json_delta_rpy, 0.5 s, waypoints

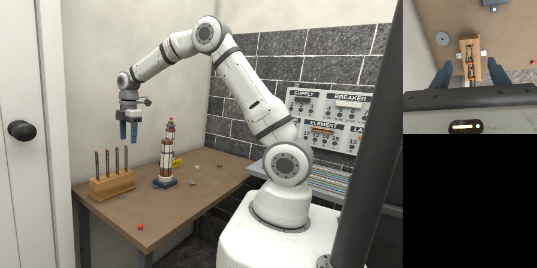R 660 -34 216, 0 0 -100, -98 20 0, 62. Base. Camera 42 585 450, 42 -88 -23, -89 -45 9

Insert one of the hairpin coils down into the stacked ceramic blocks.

{"arm": {"position": {"x": 2.8, "y": 3.3, "z": -1.2}, "rotation": {"roll": 0.4, "pitch": -0.2, "yaw": 1.1}}, "base": {"forward": 0.1, "left": 0.0, "turn_left": 0.0}}
